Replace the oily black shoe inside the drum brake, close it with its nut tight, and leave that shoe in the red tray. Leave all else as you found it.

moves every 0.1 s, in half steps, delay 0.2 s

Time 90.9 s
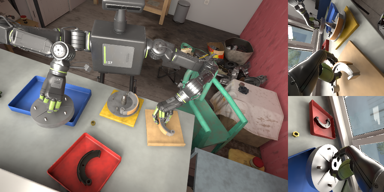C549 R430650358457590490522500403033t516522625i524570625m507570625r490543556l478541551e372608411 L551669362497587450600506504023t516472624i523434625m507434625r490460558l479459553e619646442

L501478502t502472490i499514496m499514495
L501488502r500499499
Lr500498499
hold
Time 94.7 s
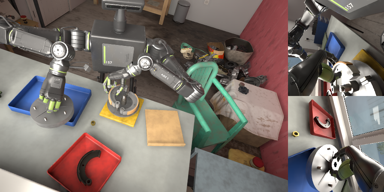C549 R430650358458590490522500403033t516522624i524570625m507571625r490543556l478541551e372608411 L489658389483587453596504473023t516473624i524435625m506435625r490457556l478458551e587646394

L501506504
L501508504
L503510501
L503510501
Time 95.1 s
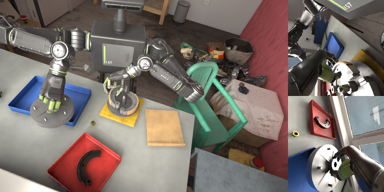C549 R430650358458590490522500403033t516522624i524570625m507571625r490543556l478541551e372608411 L489659389483587453596504473023t516473624i524435625m506435625r490457556l478458551e587647394

L501510504
L501508504
L501506502
hold
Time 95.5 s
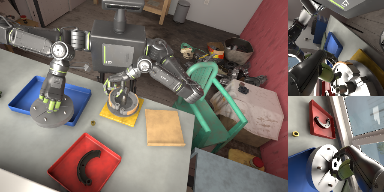C549 R430650358458590490522500403033t516522624i524570625m507571625r490543556l478541551e372608411 L489662389483587453596504473023t516473624i524435625m506435625r490457556l478458551e588649395

Li497514495m500513494
L503498503
hold
hold
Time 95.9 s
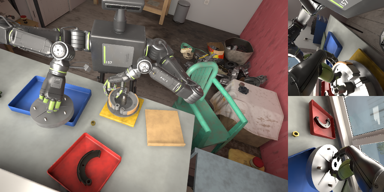C549 R430650358458590490522500403033t516522624i524570625m507571625r490543556l478541551e372608411 L489663389483587453596504473023t516473624i524435625m507435625r490457556l478458551e588649395

L503498501500502500500
hold
L503500503
L501504504500502500500
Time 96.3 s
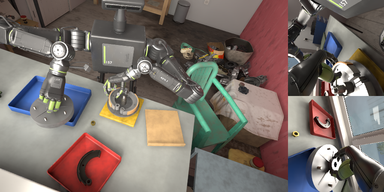C549 R430650358458590490522500403033t516522624i524570625m507571625r490543556l478541551e372608411 L489663389483587453596504472023t516473624i523435625m507435625r490457556l478458551e588649396

L501508504
L503508503
L503508503
L501510502
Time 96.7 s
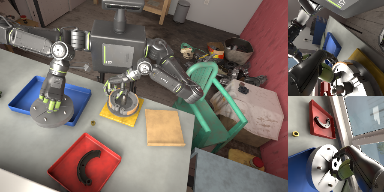C549 R430650358458590490522500403033t516522624i524570625m507571625r490543556l478541551e372608411 L489665389483587454596504472023t516473624i523435625m507435625r490457556l478458551e588650396

L501508502
L503504503
hold
hold
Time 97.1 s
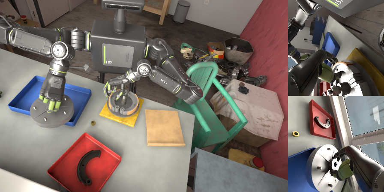C549 R430650358458590490522500403033t516522624i524570625m507571625r490543556l478541551e372608411 L489667389482587454596504472023t515473624i523435625m507435625r490457556l478458551e589652397

Lt502478493i499510497m499510496
Lt501492498i500503499m500503499
Lt500501500i500499500m500499500
Lt500503500i500497500m500497500
Lt500505500i500495500m500495500
Lt500509500i500490500m500490500r500502503l500501502
Lt500507500i500490500m500493500r500502506l501502506
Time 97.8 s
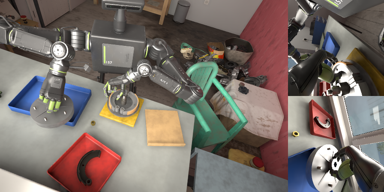C549 R430650358458590490522500403033t516522624i524570625m507571625r490543556l478541551e372608411 L489667389482587454596504472027t515475625i523433625m507433625r490457556l478458551e589652397

Lt500504500i500495500r500501504
L501498502i501500500r500500502l500501502
Lt500499500r500500502l500500502
hold
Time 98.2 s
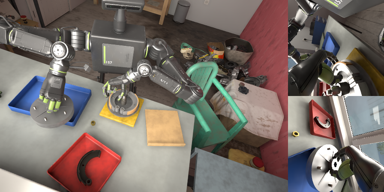C549 R430650358458590490522500403033t516522624i524570625m507571625r490543556l478541551e372608411 L489667389483587454596504472043t515482625i523423625m507424625r490459561l479460556e589652397

L501492502l501501502
L501482502r500500502l500500502
L503464501r500500502
R505492503 L504450501r500500502
R515490508500496500500 L511436494499500496500
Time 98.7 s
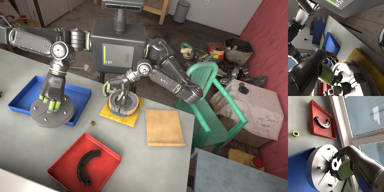C549 R430650358458590490522500403033t516522624i524570625m507571625r490543556l478541551e372608411 L489666389483587453596504472042t515482625i524425625m507424625r490459563l479461559e588651396

R532488515500490500500 L524428484496500495500r500501501
R557482526500480500500 L541428470493500492500r500501501
R578478534500472500500 L557430456493500490500
R588476539500468500500 L566438445490498489500
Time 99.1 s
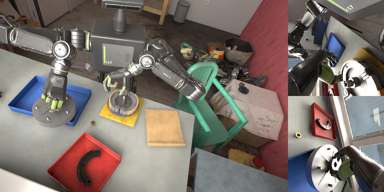C549 R433649359458590489525500403033t516522624i524570625m507571625r490543556l478541551e374607410 L491653387484587452596502471042t515482625i524425625m507424625r490459565l478461560e588643394

R593476541500466500500e545464475 L570446436489492487500
R593474539500466500500e547464476 L566464430489486487500
R593474539499466498500e551466477 L563482423489480487500
R591476540499466498500e553470476 L559506416491474490500
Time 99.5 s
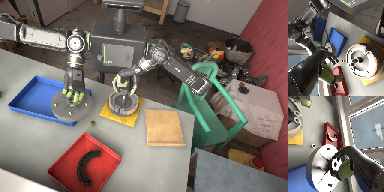C549 R451646366461590480547500412033t516522624i524570625m507571625r490543556l478541551e381601405 L505640376492584447596492474042t515482625i524425625m507424625r490460566l478461560e593635398

R589476541500466500500e554472478 L555524415490472495500
R588480539500466500500e554476478 L555536415494470500500
R583482536501466497500e548484480 L560536420497472503500
R574486533501466497500e540492481 L572520429499480509500
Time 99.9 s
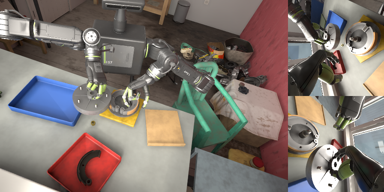C549 R470642374467590470568500426033t516522624i524570625m507571625r490543556l478541551e393594400 L518640357508581441598484492042t515482625i524425625m507424625r490460566l478461560e597635401

R567490531501466497500e536498482 L581500438502488514500
R564492530501464497500e534502483 L585480450503496516500
R564494528501466497500e534504481 L583468458505502515500
R557500526501470497500e532506481 L563468473504504513500
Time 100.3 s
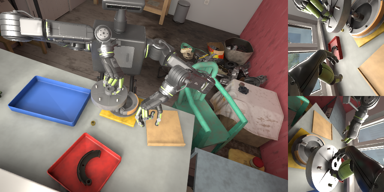C549 R487640380476590464584501446033t516522624i524570625m507571625r490543556l478541551e403592396 L534645341512582443599490507042t515482625i524425625m507424625r490460566l478461560e602639406

R547508521501474497500e528510483 L541476485502504508500
R528516514501482497500e518512486 L517486494
R513524508t502528492m499485494
R502524506499496498500 L496496501500500500500
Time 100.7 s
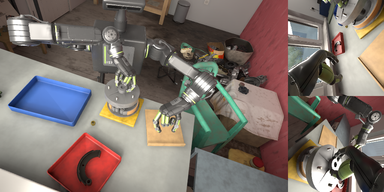C549 R500641385486591461594500466033t516522624i524570625m507571625r490543556l478541551e410593392 L548640335503584446600500504042t515482625i524425625m507424625r490460566l478461560e604639409

R499516504
R499506503
hold
hold
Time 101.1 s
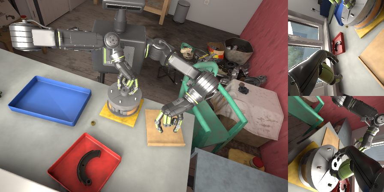C549 R502647386488591460596500471033t516522625i524570625m506570625r490543556l478541551e412595389 L548639334502584446600500504042t515482625i524425625m507424625r490460566l478461560e604639409

hold
hold
hold
R494494502 L494498502
hold
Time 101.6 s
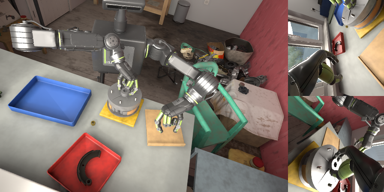C549 R503647386488591460596499470033t516522625i524570625m506570625r490543556l478541551e412596389 L548639334502584446600500504042t515482625i524425625m507424625r490460566l478461560e604639409

hold
hold
R499496503
R499502503503500501500
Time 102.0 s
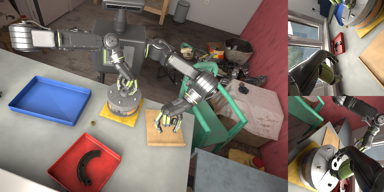C549 R502647386488591460596499470033t516522625i524570625m506570625r490543556l478541551e411596389 L548639334502584446600500504042t515482625i524425625m507424625r490460566l478461560e604639409

R499508503
R499512503
R499516503
R499516503502500499500
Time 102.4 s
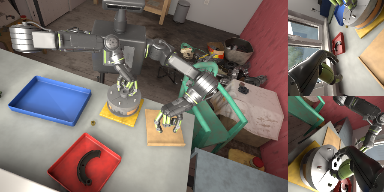C549 R502649386488592462596500470033t516522625i524570625m506570625r490543556l478541551e412597389 L548639334502584446600500504042t515482625i524425625m507424625r490460566l478461560e604639409

R499516503
R499516503500500500500
R499514503
R499512503
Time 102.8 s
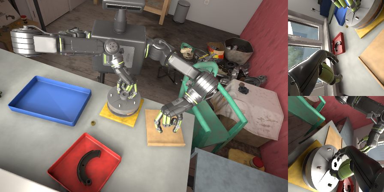C549 R502654386488592463596501470033t516522625i524570625m506570625r490543556l478541551e412599387 L548639334502584446600500504042t515482625i524425625m507424625r490460566l478461560e604639409

R497508503
R497504503
Rt500528491m500486495
hold
